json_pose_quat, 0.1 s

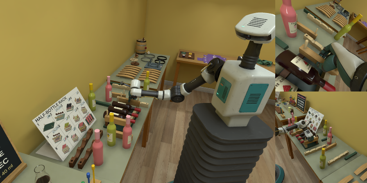R 466 -562 108, 19 -1 -98, -26 -96 -4, 19, tips 15 29 124, 21 64 125, 4 62 125, -13 60 122, -28 60 109. Base. Camera 625 714 902, -15 -86 -48, -99 13 7
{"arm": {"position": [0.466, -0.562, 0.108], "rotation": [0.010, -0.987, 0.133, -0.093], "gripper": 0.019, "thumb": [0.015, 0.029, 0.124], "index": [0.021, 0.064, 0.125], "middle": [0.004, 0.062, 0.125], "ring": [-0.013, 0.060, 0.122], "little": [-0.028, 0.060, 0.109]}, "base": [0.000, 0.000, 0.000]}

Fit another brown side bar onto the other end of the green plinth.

{"arm": {"position": [0.467, -0.563, 0.108], "rotation": [0.009, -0.987, 0.132, -0.094], "gripper": 0.004, "thumb": [0.015, 0.055, 0.115], "index": [0.020, 0.049, 0.120], "middle": [0.004, 0.055, 0.122], "ring": [-0.013, 0.055, 0.120], "little": [-0.027, 0.061, 0.109]}}
